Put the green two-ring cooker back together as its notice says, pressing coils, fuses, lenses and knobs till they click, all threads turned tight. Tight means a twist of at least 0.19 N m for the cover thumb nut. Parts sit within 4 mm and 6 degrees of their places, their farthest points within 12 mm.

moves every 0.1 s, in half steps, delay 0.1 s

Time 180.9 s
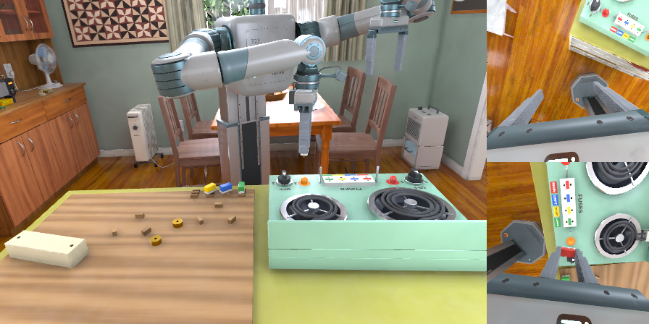C524 R545591461499600501474500403035e464532455 L619552534500600500412500453128e672500599

R632508481498480498500
R630516481498482498500
R623528482498484500500
R606542485498488498500
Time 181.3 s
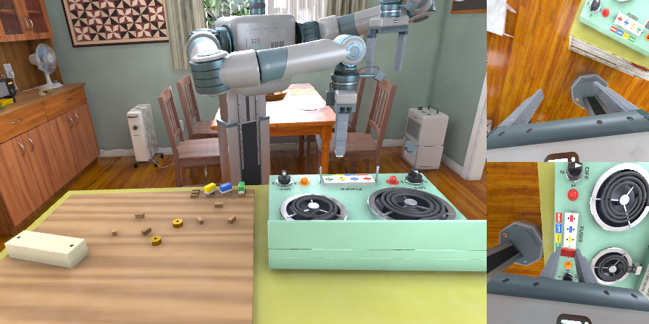C524 R569593458499600501486501401035e487533458 L619552535500600500412500453128e672500599

R583554489498490498500
R550552491
R523544494
R505526497
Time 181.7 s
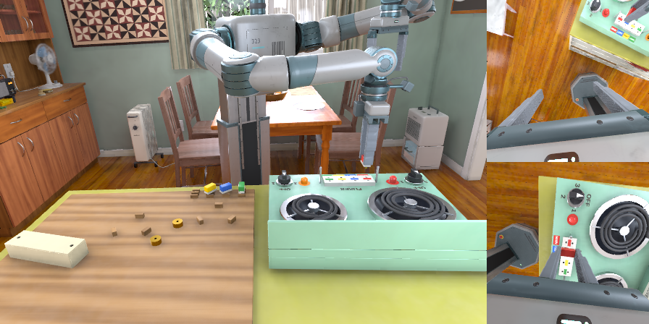C524 R583601456499600500491500400035e498537462 L620552535500600500412500453128e672500599

R500510500
hold
hold
hold
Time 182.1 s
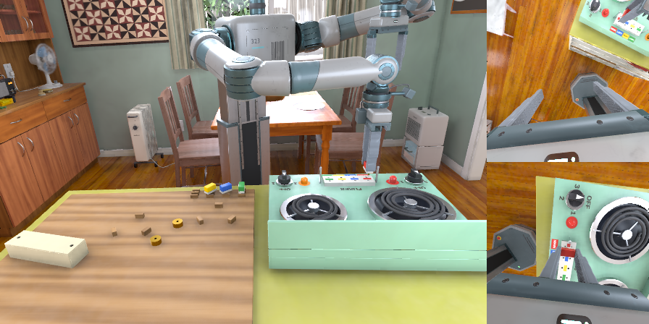C524 R584604456500600500491500400035e499538462 L619552535500600500411500453128e672500599

hold
R494498501
R492498499
hold
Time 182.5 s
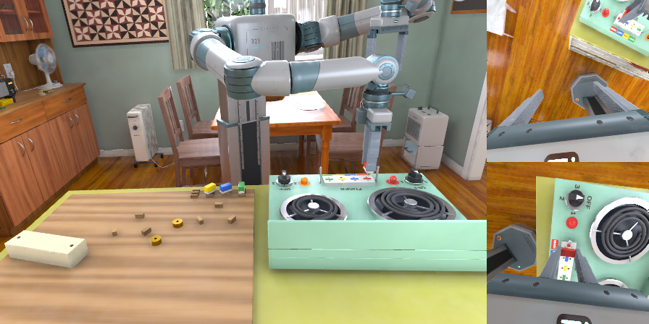C524 R583604455500600500491500400035e498538462 L619552535500600500412500453128e672500599

R496498501
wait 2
R498510502500502500500
R498520502
R498526502500502500500
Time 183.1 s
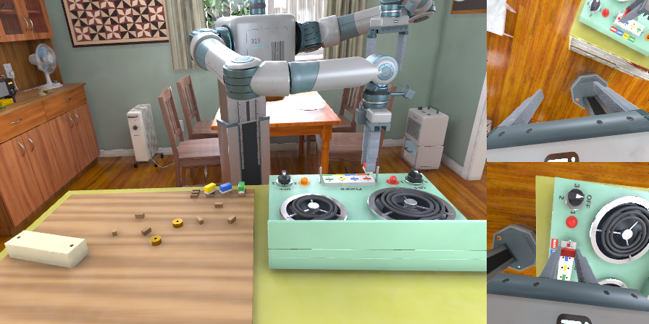C524 R583605455500600500491500400035e498539462 L619552535500600500412500453128e672500599

R498522500
R498516500
R498516500
R496526501
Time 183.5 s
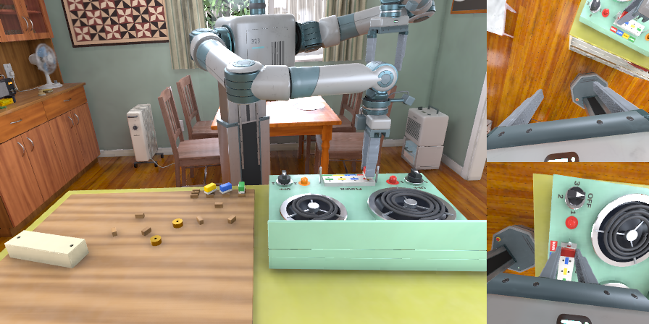C524 R584608455500600500490500400035e499540462 L619552535500600500412500453128e672500599

R496536501500502500500
R496544501
R496550501
R496546501
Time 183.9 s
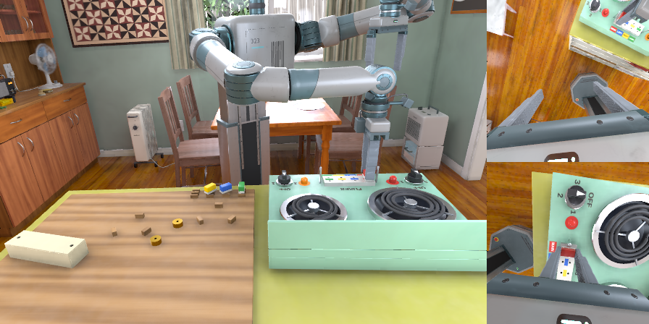C524 R584610455500600500491500400035e499541462 L619551535500600500412500453128e672500599

hold
hold
hold
hold
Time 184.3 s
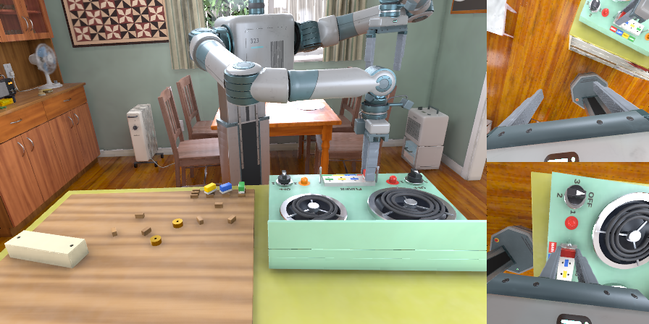C524 R584611455500600500490500400035e499542463 L619552535500600500412500453128e672500599

R493528503
R493516503
R493504503
R495494503
R495492503
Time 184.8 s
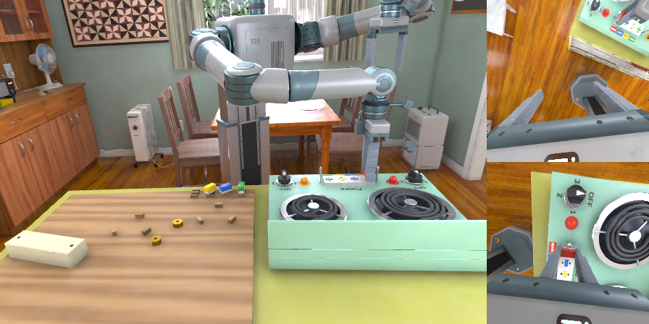C524 R584611455500600500490500400035e498542462 L620552534500600500412500453128e672500599

hold
hold
hold
hold
R495496503500500500500
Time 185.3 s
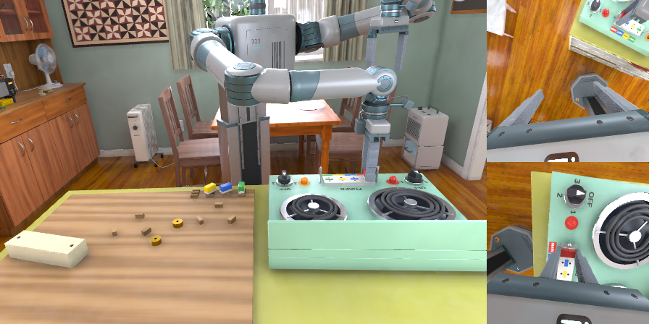C524 R584611455500600500490500400035e498542462 L620552534500600500412500453128e672500599

hold
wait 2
R495496503500500500514
hold
hold
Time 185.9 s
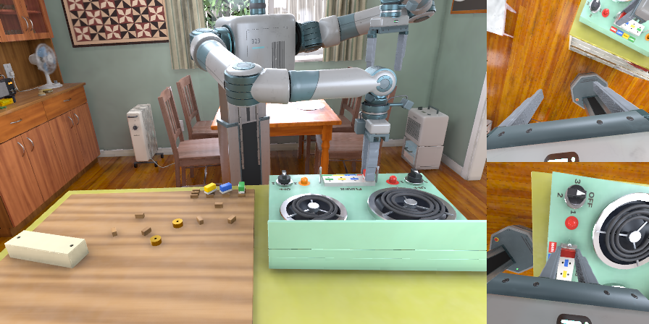C524 R584611455500600500491500400049e498541462 L619552535500600500412500453128e672500599

hold
R498498500
R498496500500502500500
R496488499
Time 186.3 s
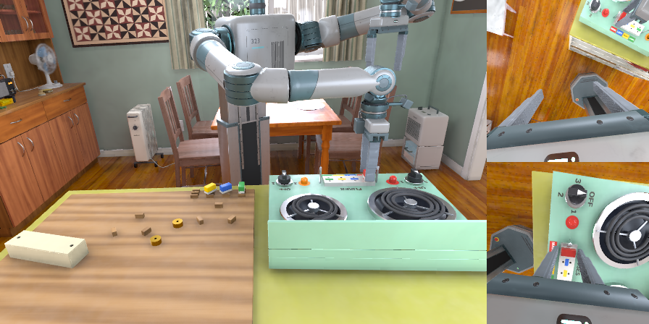C524 R583611455500600500491500400049e498541462 L619552535500600500412500453128e672500599

R494478501
R485466503
R464456508
R437452511
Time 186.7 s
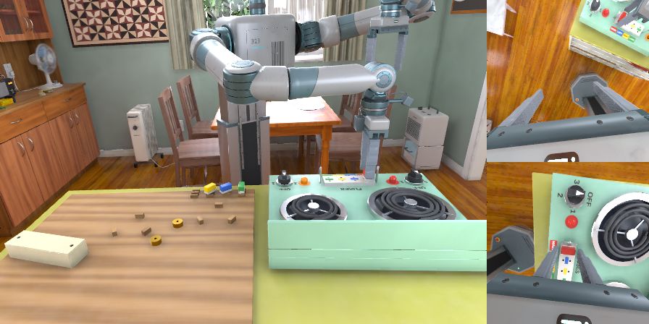C524 R582607456500600500490500401049e496539461 L619552535500600500412500453128e672500599

R406458515500498500500
R384466521
R369476525
R363484526502498502500
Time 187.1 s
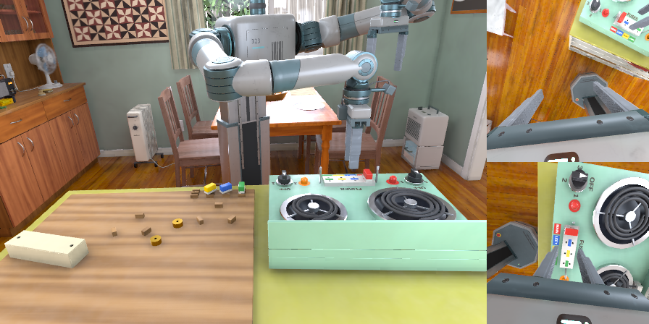C524 R566600458501600499491499400049e478537456 L619552535500600500412500453128e672500599

R363492526502496502500
R363496526
R363498526502496500500
R361498527502496500500
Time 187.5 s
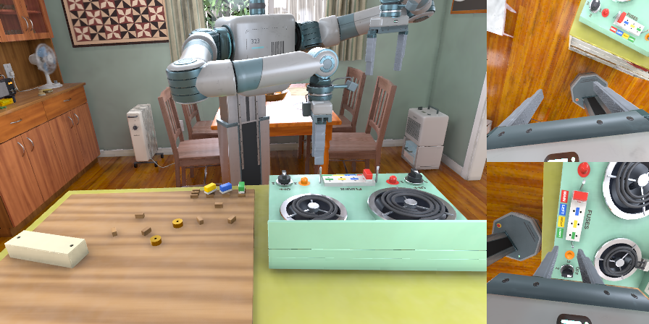C524 R543599462500600499493499400049e455537456 L619552535500600500412500453128e672500599

R361500527
R363504528502496502500
R365512526
R369520525502496502500
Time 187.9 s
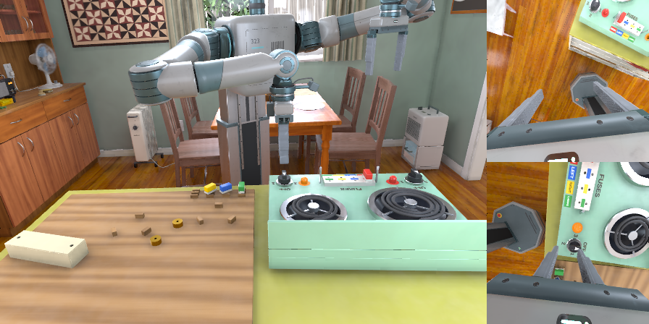C524 R519599466501600499495499400049e431537460 L619552535500600500412500453128e672500599

R378530522
R392540521502498500500
R413552519
R439558513
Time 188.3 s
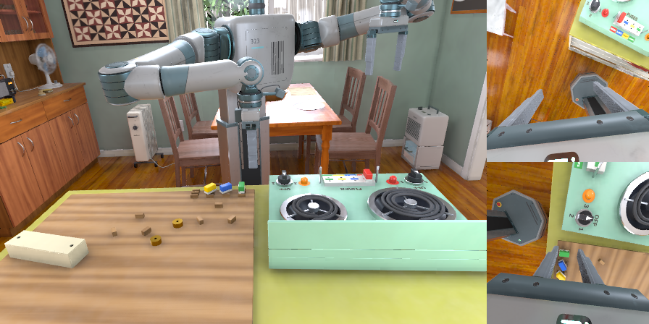C524 R498605470501600499496499400049e411538469 L619552535500600500412500453128e672500599

R464552508
R483540505e490510508
hold
hold
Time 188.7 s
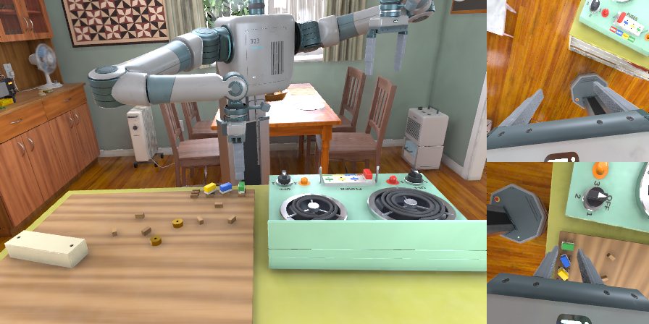C524 R492614471500600500497500400049e407540472 L619552534500600500412500453128e672500599

hold
hold
R500498502500498500500
R500500502
R502514502500500500500
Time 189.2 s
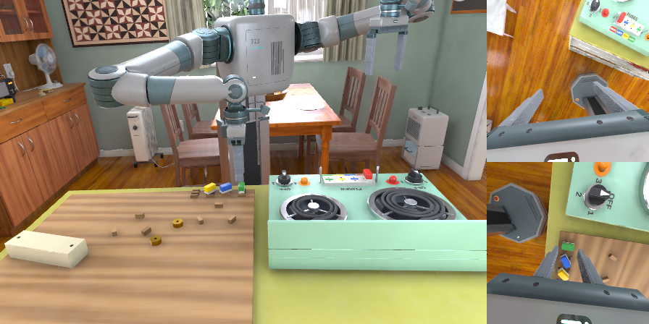C524 R492614471500600500497500400049e407540472 L619552534500600500412500453128e672500599

R502532500
R502540500
R500534502
R500528502
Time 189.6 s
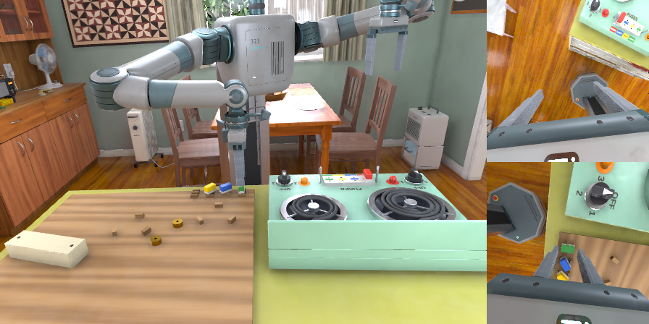C524 R492619471500600500497500400049e408543472 L619552534500600500412500453128e672500599

R500524502
R500518502
hold
hold
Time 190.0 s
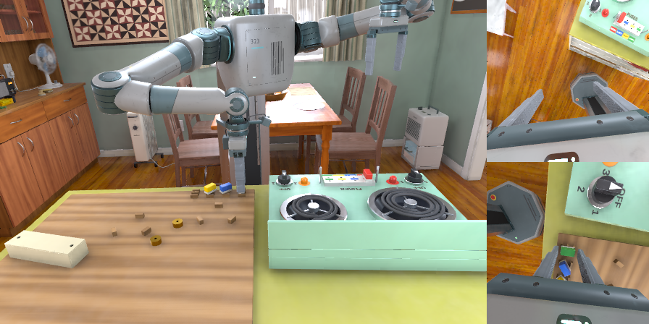C524 R492624471500600500497500400049e408545472 L619552534500600500412500453128e672500599

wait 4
R502498502
hold
hold
hold
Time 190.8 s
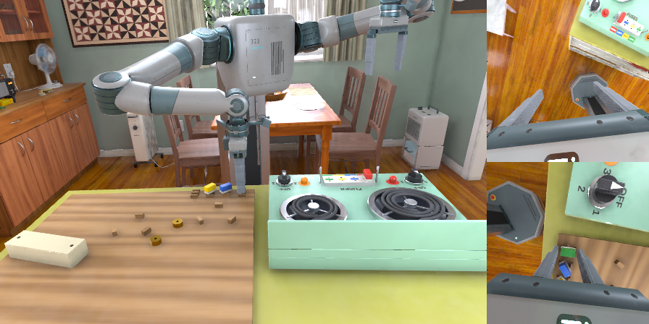C524 R493624471500600500497500400049e408545472 L619552534500600500412500453128e672500599

R500498502500500500460
R500498502500500500460
R500498502500500500463
hold
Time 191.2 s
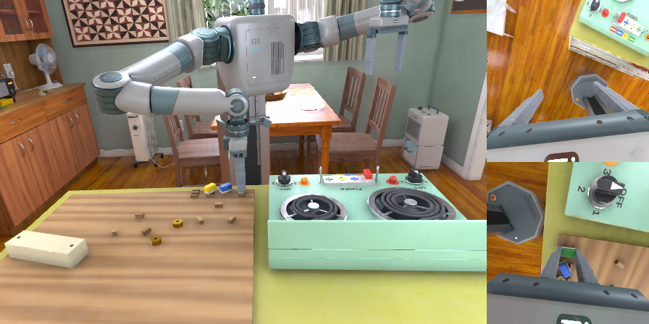C524 R493624471500600500497500400035e408545472 L619552534500600500412500453128e672500599

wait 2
R500486502
R500468502
R504440501
R510416500
R519404497e524460480
